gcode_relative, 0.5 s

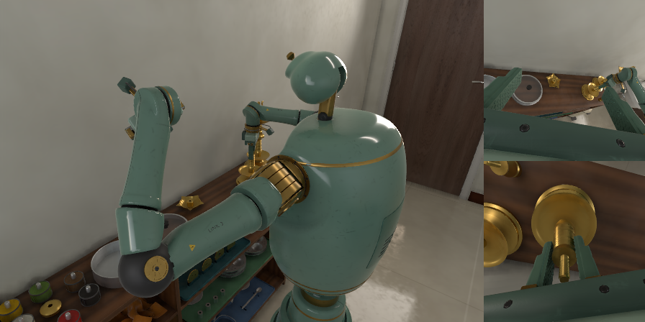R 534 -343 945, 0 0 -100, -44 90 0, 27. L 381 295 1322, 72 -51 -47, -35 -85 39, 110. Base. Camera -266 792 1621, 54 -71 -45, -79 -61 2

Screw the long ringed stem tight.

T1 G91 G1 X-0.2 Y-0.1 Z0.0 A-0.4 B0.3 C38.4 S38.9
